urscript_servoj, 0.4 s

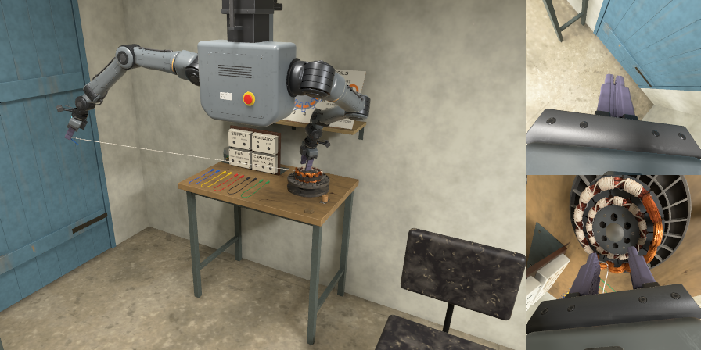R joints 65 14 -96 69 -49 -18 -5, 542 5 140, 21 26 -94, -58 -75 -33, 44. L joints 33 104 -123 54 -7 12 30, -83 985 307, -18 56 -81, 78 58 24, 3. Torso joints 594. Base. Camera -1244 -782 869, 80 47 -37, 50 -86 0
servoj([1.1340, 0.2424, -1.6827, 1.2072, -0.8543, -0.3148, -0.0908]) # right
rq_move(136) # right
servoj([0.5761, 1.8102, -2.1444, 0.9339, -0.1169, 0.2097, 0.5178]) # left
rq_move(248) # left
set_torso([0.594])
set_base([0.000, 0.000, 0.0000])

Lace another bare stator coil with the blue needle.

servoj([0.5234, 1.9860, -1.9256, 1.3827, -0.1798, -0.0517, 0.4462]) # left
rq_move(255) # left
